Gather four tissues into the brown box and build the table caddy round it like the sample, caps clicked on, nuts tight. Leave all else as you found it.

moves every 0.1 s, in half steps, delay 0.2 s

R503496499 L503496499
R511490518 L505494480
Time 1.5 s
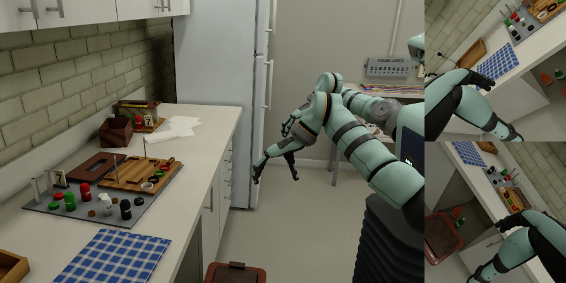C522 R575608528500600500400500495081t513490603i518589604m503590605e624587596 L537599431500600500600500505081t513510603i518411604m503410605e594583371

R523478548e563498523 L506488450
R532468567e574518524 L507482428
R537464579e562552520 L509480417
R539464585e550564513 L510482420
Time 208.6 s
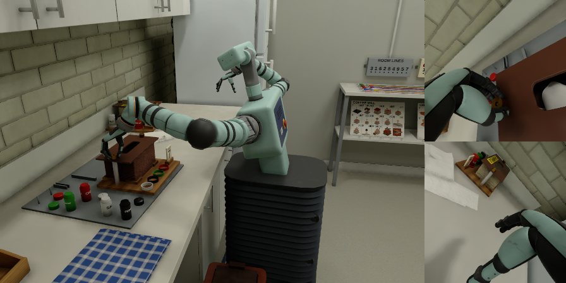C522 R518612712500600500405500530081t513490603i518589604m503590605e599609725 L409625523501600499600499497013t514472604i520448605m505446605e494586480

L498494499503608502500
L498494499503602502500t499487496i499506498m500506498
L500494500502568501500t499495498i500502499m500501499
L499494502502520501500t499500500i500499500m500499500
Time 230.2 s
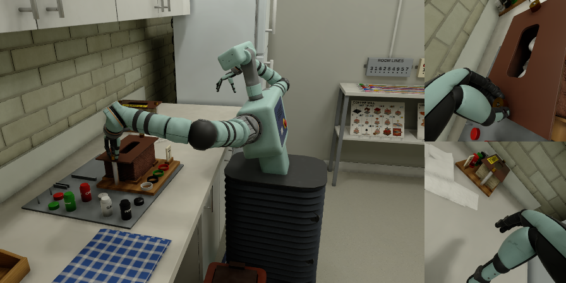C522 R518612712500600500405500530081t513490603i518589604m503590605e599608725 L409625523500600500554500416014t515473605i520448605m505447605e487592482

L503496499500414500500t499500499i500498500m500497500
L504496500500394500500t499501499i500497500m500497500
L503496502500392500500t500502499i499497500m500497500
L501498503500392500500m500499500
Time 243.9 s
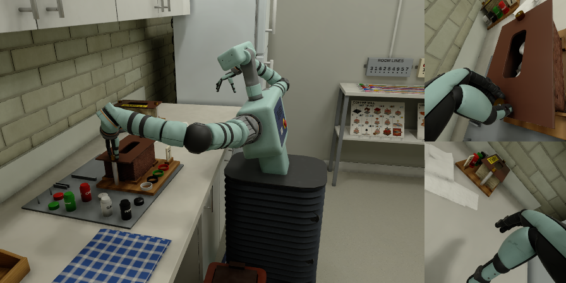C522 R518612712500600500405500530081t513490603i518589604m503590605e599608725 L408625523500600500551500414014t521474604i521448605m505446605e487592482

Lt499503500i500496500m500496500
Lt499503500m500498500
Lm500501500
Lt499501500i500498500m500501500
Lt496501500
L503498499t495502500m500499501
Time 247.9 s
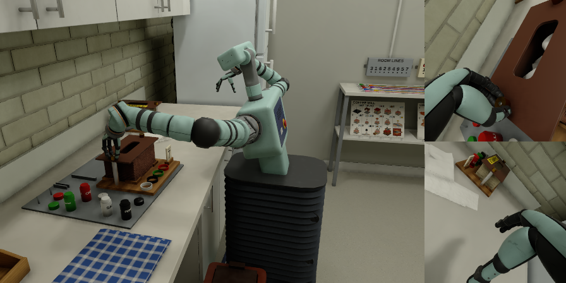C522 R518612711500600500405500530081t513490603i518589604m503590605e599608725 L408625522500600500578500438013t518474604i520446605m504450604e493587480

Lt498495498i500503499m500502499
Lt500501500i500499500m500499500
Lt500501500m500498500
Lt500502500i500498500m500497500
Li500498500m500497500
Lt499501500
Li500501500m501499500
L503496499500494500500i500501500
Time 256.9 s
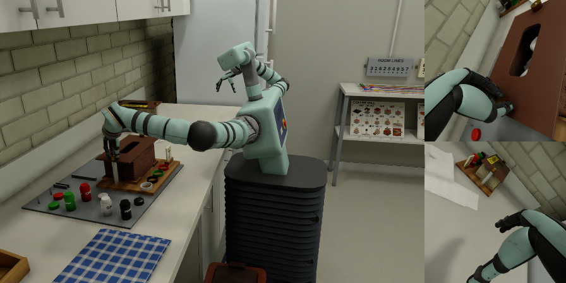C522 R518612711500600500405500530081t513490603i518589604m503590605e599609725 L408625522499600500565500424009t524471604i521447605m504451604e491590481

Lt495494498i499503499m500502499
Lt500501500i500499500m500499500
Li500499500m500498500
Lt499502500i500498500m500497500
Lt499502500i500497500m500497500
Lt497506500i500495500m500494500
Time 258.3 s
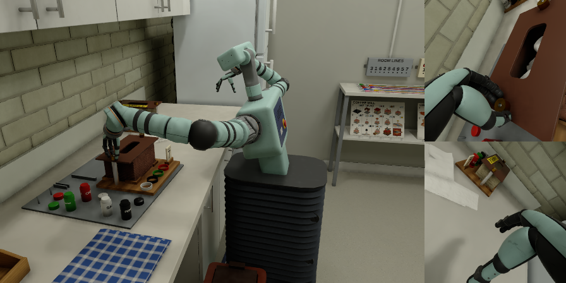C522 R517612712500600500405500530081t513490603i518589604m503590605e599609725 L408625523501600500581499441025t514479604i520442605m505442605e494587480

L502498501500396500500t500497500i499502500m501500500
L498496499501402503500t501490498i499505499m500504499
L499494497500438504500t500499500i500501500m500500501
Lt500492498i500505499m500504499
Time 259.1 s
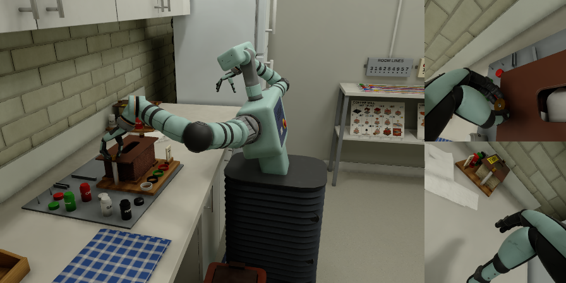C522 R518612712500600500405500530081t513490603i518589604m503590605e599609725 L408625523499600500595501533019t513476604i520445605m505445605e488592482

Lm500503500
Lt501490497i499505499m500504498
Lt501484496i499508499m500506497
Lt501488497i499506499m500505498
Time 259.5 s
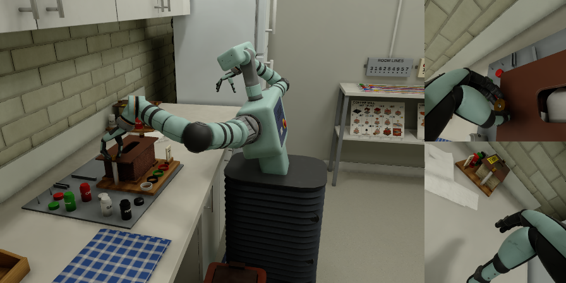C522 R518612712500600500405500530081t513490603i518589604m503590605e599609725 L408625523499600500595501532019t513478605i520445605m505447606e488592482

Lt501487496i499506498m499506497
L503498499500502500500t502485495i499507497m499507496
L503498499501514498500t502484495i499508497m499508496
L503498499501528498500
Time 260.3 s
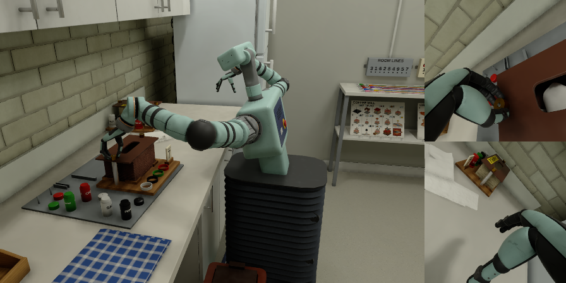C522 R518612712500600500405500530081t513490603i518589604m503590605e599609725 L408625523500600500599500511014t515474604i520448605m504448605e492588481

L502496501500536500500t497483494i498509497m501507497
L502496501500536500500t496481493i498511497m501508497
L502496504502536501500t495478491i498512496m500508496
L502496504502536501500t493479492m500507497
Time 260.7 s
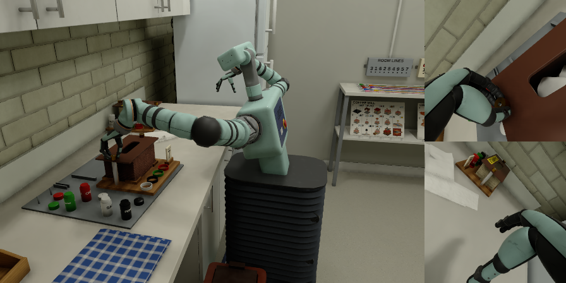C522 R518612711500600500405500530081t513490603i518589604m503590605e599609725 L408625522501600500599499484013t518474604i520447605m504449604e495586480

L504496505500538500500
L502496504499536502500t490480492i499513495
L503496506500522500500
Lt487480491
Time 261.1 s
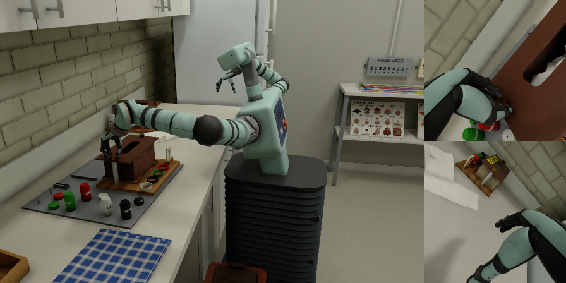C522 R518612711500600500405500530081t513490603i518589604m503590605e599609725 L408625522500600500591500458011t521472604i519447605m503451604e495586480

hold
Lt485480491m502505497
Lt491484494i498510497m501504498
Lt496495499i499503499m500501499
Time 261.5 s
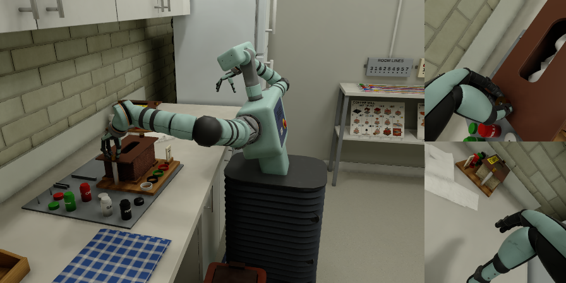C522 R518612711500600500405500530081t513490603i518589604m503590605e599609725 L408625522500600500588500453010t521472604i520447605m503452604e495586480

Lt500501500i500499500m499500500
Lm500499500
Lt500502500i500498500m500498500
Lt500502500i500497500m500498500
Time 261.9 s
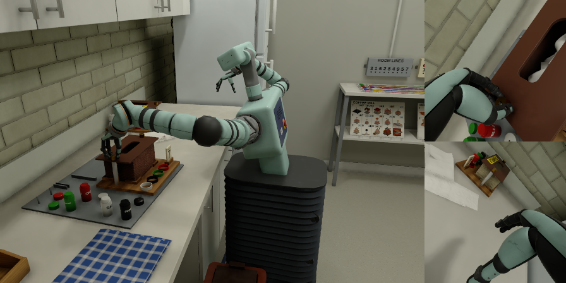C522 R518612711500600500405500530081t513490603i518589604m503590605e599609725 L408625523500600500588500453013t522474604i520446605m503450604e495586480

Lt499506500i500494500m500493500
Lt495506500m501490500
Lt493505500m502492500
Li500498500
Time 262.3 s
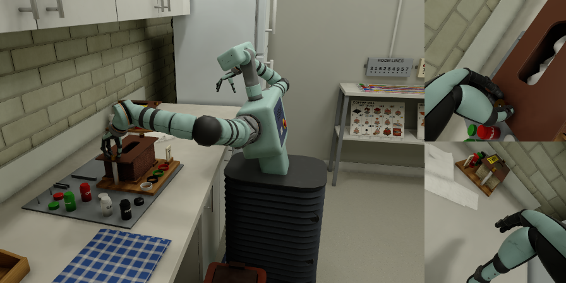C522 R518612712500600500405500530081t513490603i518589604m503590605e599609725 L408625523500600500588500452022t521478604i520442605m503445604e495586481

L501494498t496502500
L501474498m501500501
L503456499t498501501
L504466500
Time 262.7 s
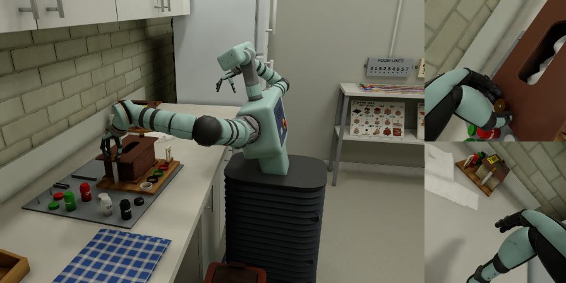C522 R518612712500600500405500530081t513490603i518589604m503590605e599609725 L408624523500600500588500452030t514481604i520439605m505439605e494586481

L503486499
hold
hold
L481498484t500502500i500498500m500498500
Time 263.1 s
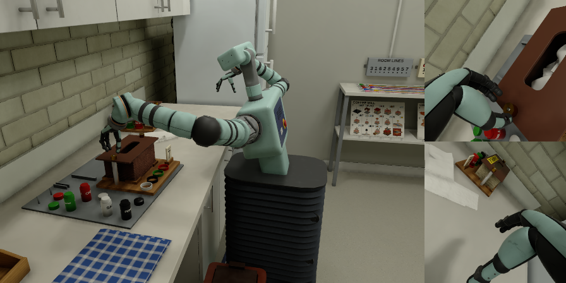C522 R518612712500600500405500530081t513490603i518589604m503590605e599609725 L408619523500600500588500452030t513482605i520439605m505439605e494587481

L458496469500498500500t500508500i500492500m500492500
L444498458500488500500t500509500i500492500m500491500e453530514
L435498453499478502500i500494500e452530518
L433498452499470502500
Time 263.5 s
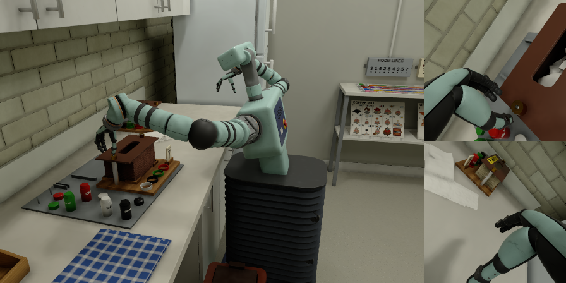C522 R518612712500600500405500530081t513490603i518589604m503590605e599609725 L402619518501600501589500454039t513486605i520435605m505435606e487592482

L433500452499466502500
L433506452499464502500
L433516452497464501500
L437530457497464501500
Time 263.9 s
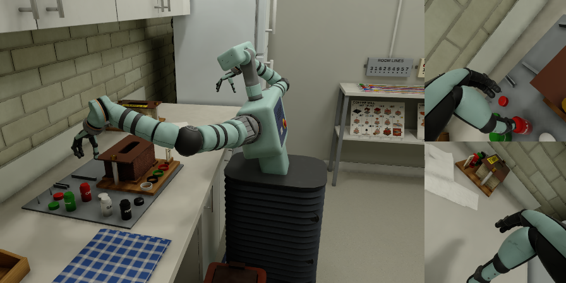C522 R518612712500600500405500530081t513490603i518589604m503590605e599609725 L387619507501600501597500475048t513491605i520431605m505430605e476598488

L443542460498464503500
L449552464498464503500
L456562468497466501500
L463566472497468501500
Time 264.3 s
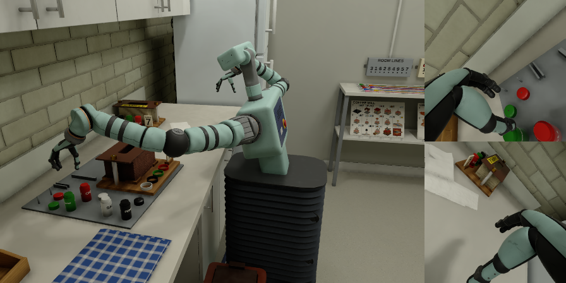C522 R518612712500600500405500530081t513490603i518589604m503590605e599609725 L373627498501600501600499502048t513491605i520431605m505430605e466603497

L467566474498472503500
L473554479498482503500
L481540484
L491520492
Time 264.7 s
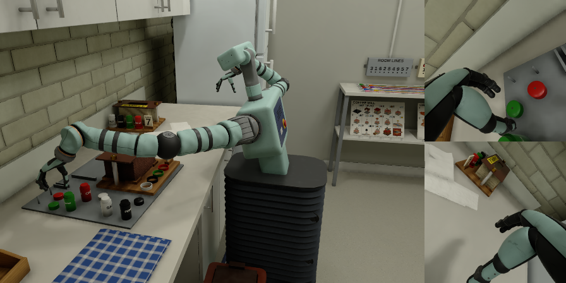C522 R518612712500600500405500530081t513490603i518589604m503590605e599609725 L364642492500600501597499523048t513491605i520431605m505430605e459608505

hold
L503498499
hold
hold
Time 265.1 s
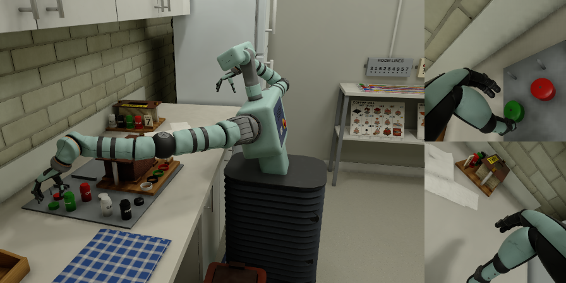C522 R518612712500600500405500530081t513490603i518589604m503590605e599609725 L362647490500600500597500525048t513491605i520431605m505430605e457609509

L503512502
L505528503
L504534500
L504530500
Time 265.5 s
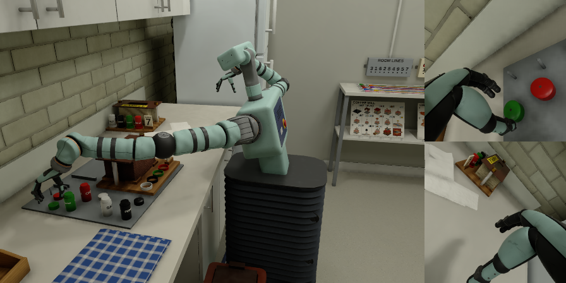C522 R518612712500600500405500530081t513490603i518589604m503590605e599609725 L362649491500600500597500525048t513491605i520431605m505430605e457611508

L504516500
hold
hold
Lt500498500i500503500m500503500
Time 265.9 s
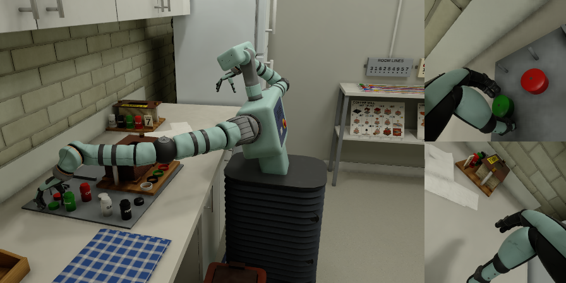C522 R518612712500600500405500530081t513490603i518589604m503590605e599609725 L362655490500600500597500525048t513491605i520431605m505430605e458613508

Lt500492500i500505500m500505500
Lt500490500i500505500m500505500
Lt500496500i500505500m500505500
Lt500496500i500505500m500506500
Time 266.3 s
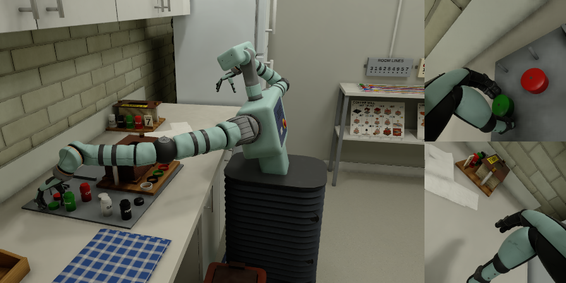C522 R518612712500600500405500530081t513490603i518589604m503590605e599609725 L362655490500600500597500525038t513485605i520435605m505434606e458613508

Lt500496499i499502500m500502499
Lt501480495i499508498m500508497
Lt500496499i500502500m500502499
Lt501490498i500507499m500507499
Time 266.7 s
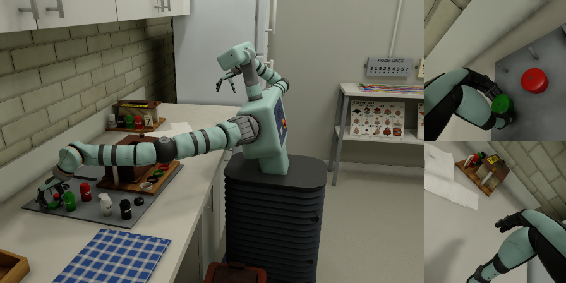C522 R518612712500600500405500530081t513490603i518589604m503590605e599609725 L362655490500600500597500525029t513480604i520439605m505439605e458613508

Lt502481494i499511498m499512497
Lt502478493i498512497
Lt501481495i498510498m500510497
Lt501486497i499507499m500507498
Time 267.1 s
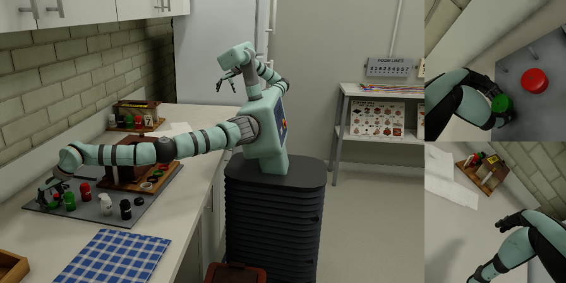C522 R518612712500600500405500530081t513490603i518589604m503590605e599609725 L362655490500600500597500525027t513479604i520441605m505440605e458613508

Lt501490498i499505499m501506499
Lt500492498i500504499m500504499
Lt500494499i500503499m500503499
Lt500496499i500502499
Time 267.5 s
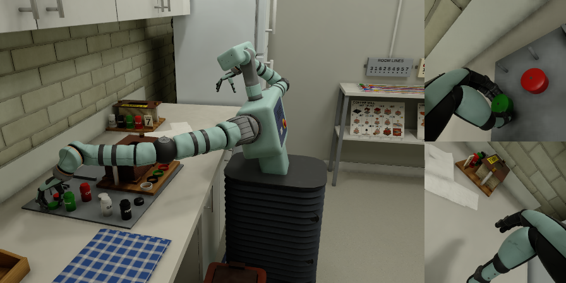C522 R518612712500600500405500530081t513490603i518589604m503590605e599609725 L362655490500600500597500525028t513480604i520440605m505440605e458613508

Lt500497500i499502500m500502500
L504496500
Lt500494499i499503500m500503499
hold
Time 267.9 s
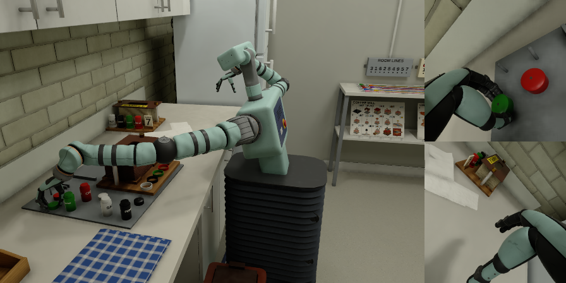C522 R518612712500600500405500530081t513490603i518589604m503590605e599609725 L362655490500600500597500525029t513482605i520440605m505440606e458613507

Lt500496499i500502499m500502499
hold
L504484500t500497500i500501500
L504460500t501495499i500502500
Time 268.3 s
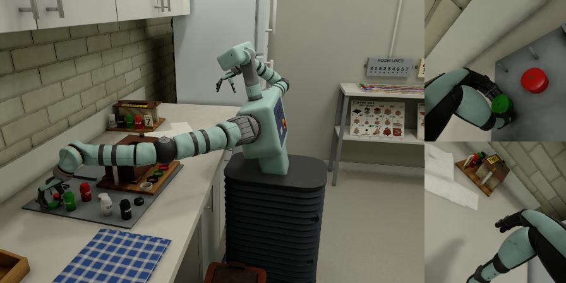C522 R518612712500600500405500530081t513490603i518589604m503590605e599609725 L362655490500600500597500525029t513482605i520440605m505440605e458613507

L509442501500492500500t501490498i499504499m500504499
L519436499500478500500
L527434497500470500500t500493498
L533434496500468500500t500493499e519464476
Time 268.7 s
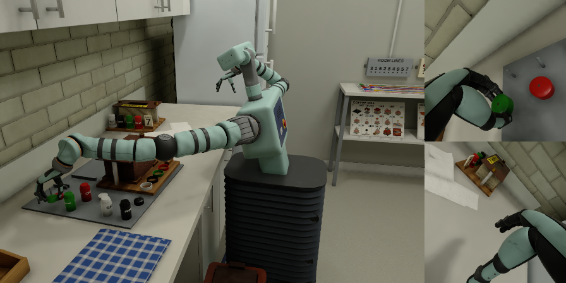C522 R518612712500600500405500530081t513490603i518589604m503590605e599609725 L364644490500600500595500532028t513481604i520440605m505440605e459609505

L542446492500466500500t500492499m500505499
L554472490500466500500t501488497i499506499m500506498
L553502492500466500500t501488497
L538518494501466498500t501490498i500505500m500505499
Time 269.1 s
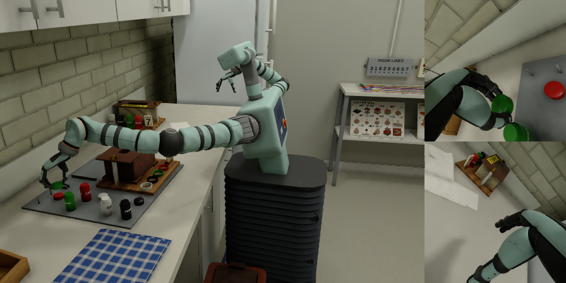C522 R518612712500600500405500530081t513490603i518589604m503590605e599608725 L373634489499600499583501555028t513481604i520440605m505440605e466602496

L523518497501474498500t500492498i500504499m501504499
L510508499500488500500t500492499
Lt500494499i499503499m500503499
Lt500495500
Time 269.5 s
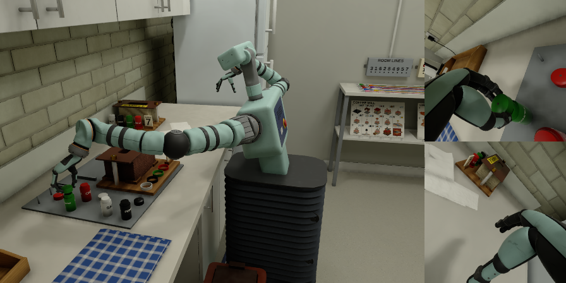C522 R518612712500600500405500530081t513490603i518589604m503590605e599608725 L378638488500600499572501570028t513481604i520440605m506440605e469602493

Li499502500
L503498499t501494499
L501500498497500498500t501495499m500502500
L501504498t500496499i500502500
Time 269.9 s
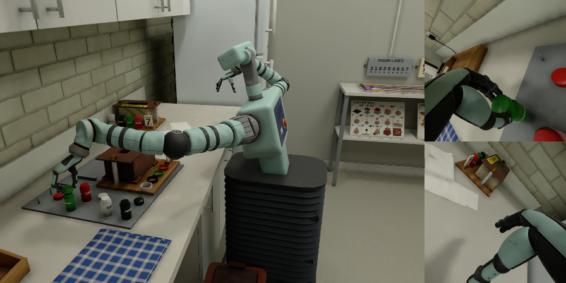C522 R518612712500600500405500530081t513490603i518589604m503590605e599608725 L378638488500600499572501570029t513481605i520440605m505440605e469602493

L503506499t500497500m501501500
L504508498i500501500
L504508498t500498500
L503506499
